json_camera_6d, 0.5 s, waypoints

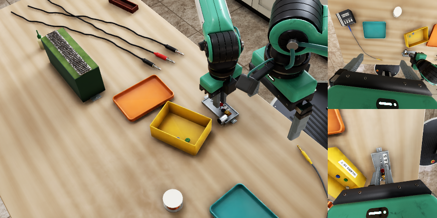R 159 -23 1088, 8 61 79, 80 -51 32, 13. L 204 3 716, 7 61 79, -48 -67 57, 110. Camera 886, -7 -61 -79
{"right": {"position": [0.159, -0.023, 1.088], "rotation": [-0.595, -0.605, 0.530, 0.800, -0.508, 0.320], "gripper": 0.013}, "left": {"position": [0.204, 0.003, 0.716], "rotation": [-0.877, 0.414, -0.244, -0.476, -0.673, 0.566], "gripper": 0.110}}

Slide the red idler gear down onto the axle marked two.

{"right": {"position": [0.158, -0.020, 1.091], "rotation": [-0.596, -0.603, 0.530, 0.799, -0.509, 0.318], "gripper": 0.008}, "left": {"position": [0.204, 0.003, 0.716], "rotation": [-0.877, 0.414, -0.244, -0.475, -0.673, 0.567], "gripper": 0.110}}
